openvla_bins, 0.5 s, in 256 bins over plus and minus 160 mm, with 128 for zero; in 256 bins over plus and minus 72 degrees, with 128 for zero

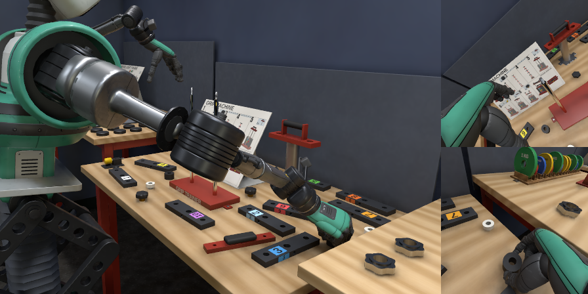R 289 231 949, 18 75 63, 91 11 -39, 18, tips 15 24 124, 14 70 125, 7 44 63, -10 42 56, -22 41 51. L -188 -232 1275, -2 97 25, -81 13 -57, 96, tips 15 12 123, 21 -106 124, 4 -106 125, -13 -107 122, -28 -104 102. Base. Camera 483, 2 -97 -25

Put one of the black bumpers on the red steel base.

103 67 132 128 119 125 8 128 128 128 128 128 128 128 129 128 127 129 128 128 129 127 128 128 128 128 128 128 255 128 128 128 128 128 128 128 128 128 128 128 128 128 128 128 128 128 128
